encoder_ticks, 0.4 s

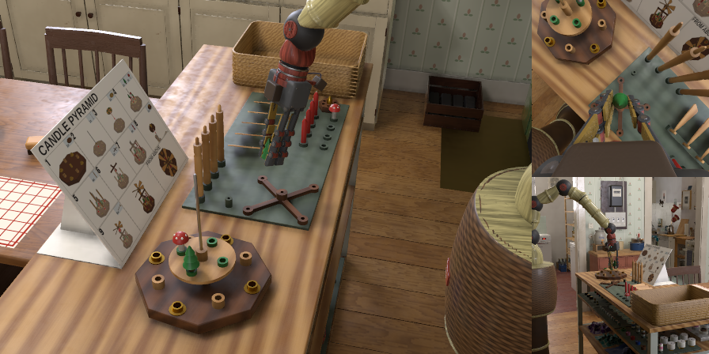R joints 18 10 41 87 23 38 -82, 609 -114 153, 18 19 -96, 73 -68 0, 28. Torso joints 310. Base. Camera 365 1044 907, 18 -80 -57, -97 -23 2
2249,2163,2513,3033,2312,2476,1110,28,310,0,0,2048

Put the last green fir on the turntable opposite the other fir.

2129,2197,2496,2986,2308,2521,1059,0,310,0,0,2048
